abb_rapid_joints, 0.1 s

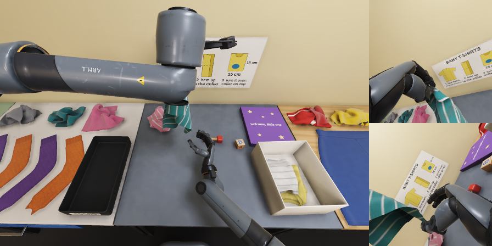R joints -3 15 -41 89 62 38 46, 551 -49 157, 66 71 24, 74 -68 0, 47, tips 17 15 123, 26 79 124, 6 79 125, -15 79 121. L joints 92 53 -73 128 40 -100 110, 561 16 513, 44 -3 -90, -86 -30 -41, 0, tips 17 -46 120, 24 -57 124, 6 -58 124, -13 -52 121. Torso joints 766. Base. Head 0 49. Camera 129 0 738, 66 0 -75, 0 -100 0
T_ROB_R: MoveAbsJ [-2.8,15.1,-40.8,89.4,62.2,37.8,46.4], vmax, fine, tool0;
T_ROB_R: g_MoveTo 47.2;
T_ROB_R: Set_thumb [17.1,15.0,123.5];
T_ROB_R: Set_index [26.5,79.0,124.5];
T_ROB_R: Set_middle [5.6,78.5,124.8];
T_ROB_R: Set_ring [-15.4,78.9,121.3];
T_ROB_L: MoveAbsJ [91.5,53.4,-73.4,127.8,40.2,-99.8,110.2], vmax, fine, tool0;
T_ROB_L: g_MoveTo 0.0;
T_ROB_L: Set_thumb [16.5,-46.1,120.4];
T_ROB_L: Set_index [24.4,-56.8,124.3];
T_ROB_L: Set_middle [5.6,-57.8,123.8];
T_ROB_L: Set_ring [-13.0,-51.8,121.1];
Set_torso [765.7];
Set_base [0.0,0.0,0.0];
Set_head [0.1,48.7];

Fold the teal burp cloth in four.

T_ROB_R: MoveAbsJ [0.6,15.1,-42.9,86.0,61.0,40.7,51.0], vmax, fine, tool0;
T_ROB_R: g_MoveTo 46.8;
T_ROB_R: Set_thumb [17.0,15.3,123.5];
T_ROB_R: Set_index [26.5,78.0,124.5];
T_ROB_R: Set_middle [5.6,78.4,124.8];
T_ROB_R: Set_ring [-15.5,78.7,121.3];
T_ROB_L: MoveAbsJ [92.1,53.4,-72.6,127.5,41.2,-100.1,109.5], vmax, fine, tool0;
T_ROB_L: Set_thumb [20.9,-68.7,108.4];
T_ROB_L: Set_index [22.5,-39.0,116.4];
T_ROB_L: Set_middle [5.6,-49.0,119.7];
T_ROB_L: Set_ring [-13.1,-51.8,121.1];
Set_base [-0.1,0.0,0.0];
Set_head [0.0,48.7];
